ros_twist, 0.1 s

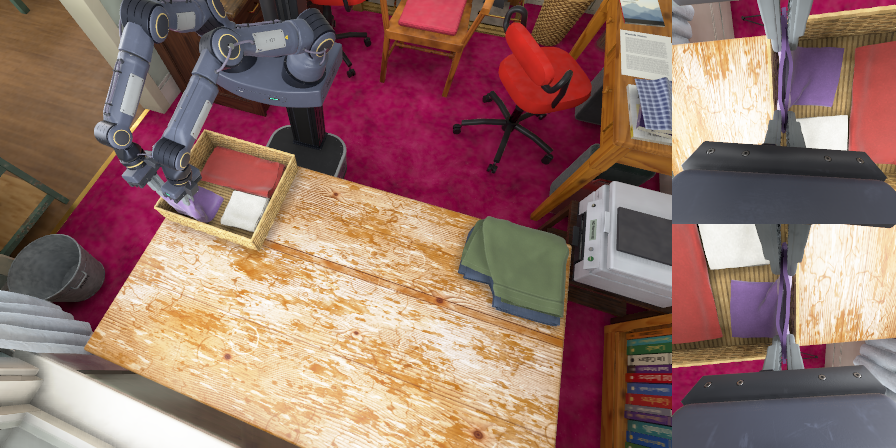R 664 -124 939, 15 18 -97, 99 2 16, 7. L 670 -24 939, 14 -20 -97, -98 15 -17, 7. Base. Camera 984 611 1837, -38 -16 -91, -32 95 -4

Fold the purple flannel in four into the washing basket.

right_twist: {linear: {x: 0.035, y: -0.009, z: -0.063}, angular: {x: -0.02, y: -0.14, z: -0.07}}
right_gripper: {position: 0.008}
left_twist: {linear: {x: 0.042, y: -0.011, z: -0.064}, angular: {x: 0.03, y: -0.14, z: -0.07}}
left_gripper: {position: 0.008}
cmd_vel: {linear: {x: 0.000, y: 0.000}, angular: {z: 0.00}}
